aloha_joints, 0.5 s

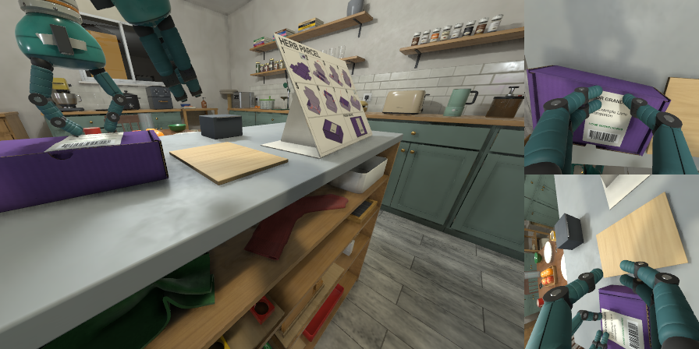R joints 126 28 -82 99 67 -98 -97, 523 52 280, 65 -16 -74, -75 -30 -59, 23, tips 0 -21 145, 12 20 146, -12 19 147. L joints 112 64 -84 86 -79 87 -11, 562 228 214, 2 2 -100, 55 -83 -1, 29, tips 0 24 146, 12 -21 147, -12 -22 148. Torso joints 429. Base. Camera 193 -16 251, 91 -16 -38, -17 -98 0
[1.959, 1.124, -1.463, 1.503, -1.375, 1.523, -0.188, 0.23, 0.000, 0.024, 0.146, 0.012, -0.021, 0.147, -0.012, -0.022, 0.148, 2.197, 0.490, -1.428, 1.731, 1.167, -1.703, -1.700, 0.18, 0.000, -0.021, 0.145, 0.012, 0.020, 0.146, -0.012, 0.019, 0.147, 0.429, 0.000, 0.000, 0.000]

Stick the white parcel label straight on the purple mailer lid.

[1.991, 1.196, -1.433, 1.772, -1.354, 1.531, 0.052, 0.21, 0.000, 0.023, 0.146, 0.012, -0.021, 0.147, -0.012, -0.021, 0.146, 2.184, 0.562, -1.426, 1.780, 1.163, -1.692, -1.722, 0.24, 0.000, -0.024, 0.145, 0.012, 0.023, 0.146, -0.012, 0.022, 0.147, 0.429, 0.000, 0.000, 0.000]
